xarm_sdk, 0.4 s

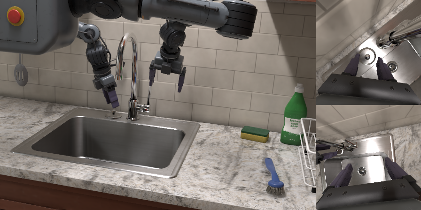R 419 -332 353, 37 14 -92, 6 -99 -12, 94. L 507 -100 233, 22 -25 -94, -75 -66 0, 50. Base. Camera -1044 -649 733, 93 22 -29, 24 -97 5
right.set_servo_cartesian([419.5, -331.9, 353.2, -172.3, -22.1, 0.4])
right.set_gripper_position(850)
left.set_servo_cartesian([507.3, -100.1, 233.3, -179.9, -19.2, -48.8])
left.set_gripper_position(454)
base.move(0.0, 0.0, 0.0)

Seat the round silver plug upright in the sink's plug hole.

left.set_servo_cartesian([510.8, -102.4, 198.6, -180.0, -19.7, -48.3])
left.set_gripper_position(382)
base.move(0.0, 0.1, 0.0)
